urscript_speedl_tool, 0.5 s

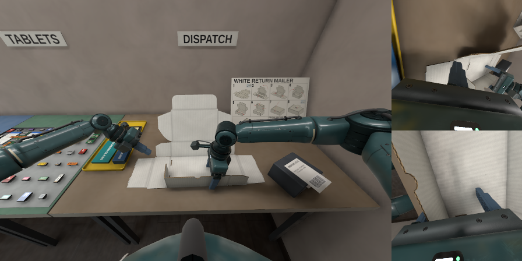R 59 452 298, -16 99 -2, -4 1 100, 87. L -212 429 399, 64 77 6, 77 -64 1, 0. Base. Head -1 38. Camera 1289, 0 61 79, 100 0 0

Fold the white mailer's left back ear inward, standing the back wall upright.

speedl(in_tool([0.000, 0.000, 0.000, 0.00, 0.00, 0.00]), a=5) # right
rq_move(51) # right
speedl(in_tool([0.045, 0.046, 0.075, -0.30, 0.11, 0.04]), a=5) # left
rq_move(253) # left
set_base([0.000, 0.000, 0.000])
set_head([0.00, 0.00])
